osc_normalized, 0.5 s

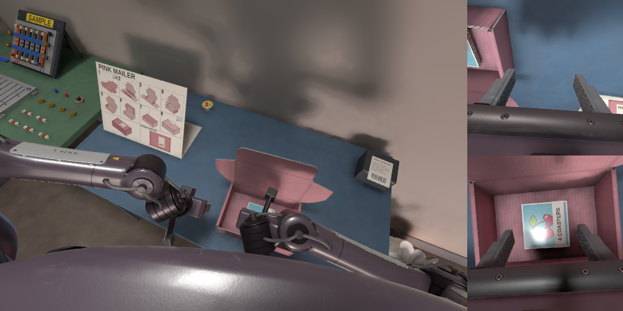R 315 -49 910, 46 -10 -88, -19 -98 1, 86. L 329 158 917, 34 -7 -94, 18 98 -1, 79. Base. Head 7 57. Camera 123 9 1544, 53 7 -84, 12 -99 0

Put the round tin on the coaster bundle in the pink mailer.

[0.000, -0.015, 0.002, 0.017, 0.002, 0.000, -0.49, -0.001, -0.014, 0.003, 0.000, 0.000, 0.000, -0.43, 0.075, 0.150, 0.000, 0.000, 0.000]
